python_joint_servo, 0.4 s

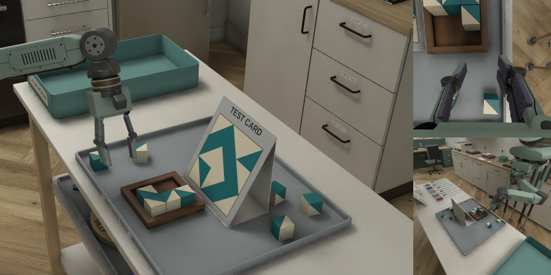R joints -74 87 76 103 71 93 57, 682 112 91, 1 -36 -93, -100 -2 0, 52. Torso joints 621. Base. Camera 334 -933 828, 40 74 -53, 89 -46 4
arm.servo_j([-1.296, 1.521, 1.322, 1.804, 1.247, 1.627, 0.995])
arm.gripper.move(0.052)
torso.move(0.621)
base.move(0.000, 0.000, 0.000)

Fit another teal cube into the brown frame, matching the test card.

arm.servo_j([-1.358, 1.618, 1.382, 1.851, 1.389, 1.690, 1.064])
